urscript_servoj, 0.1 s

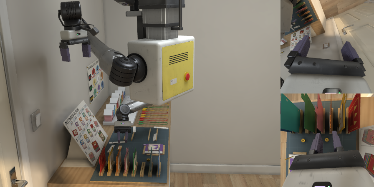R joints 39 29 -85 105 84 -57 109, 269 16 140, -45 57 -69, 75 66 5, 30. L joints 113 -12 46 137 36 101 40, 140 391 671, -3 -1 -100, -1 100 -1, 94. Torso joints 653. Base. Camera -829 1178 855, 61 -74 -27, -78 -63 -3
servoj([0.6823, 0.5088, -1.4884, 1.8375, 1.4578, -0.9926, 1.9100]) # right
rq_move(174) # right
servoj([1.9707, -0.2152, 0.7964, 2.3950, 0.6289, 1.7577, 0.7015]) # left
rq_move(0) # left
set_torso([0.653])
set_base([0.000, 0.000, 0.0000])

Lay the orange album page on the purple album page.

servoj([0.6330, 0.4989, -1.4589, 1.8062, 1.4700, -0.9303, 1.9749]) # right
set_base([0.000, 0.000, 0.0001])
